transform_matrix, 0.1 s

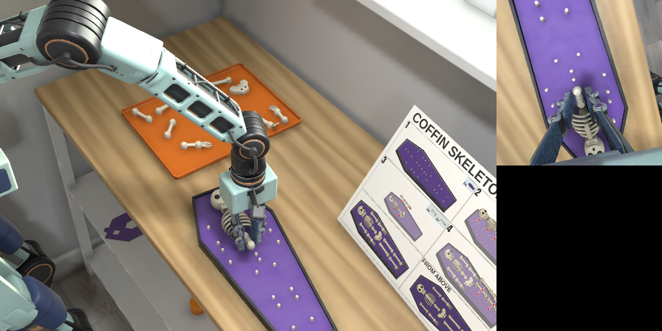R 448 -373 839, 0 0 -100, -99 14 0, 24. Base. Camera -65 -1081 1930, 41 57 -71, 81 -58 1
matrix: -0.137 -0.991 0.004 0.448 -0.991 0.137 0.000 -0.373 0.000 -0.004 -1.000 0.839; gripper: 0.024
base: 0.000 0.000 0.000

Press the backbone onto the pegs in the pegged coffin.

matrix: -0.137 -0.990 0.005 0.448 -0.991 0.137 -0.002 -0.373 0.001 -0.005 -1.000 0.844
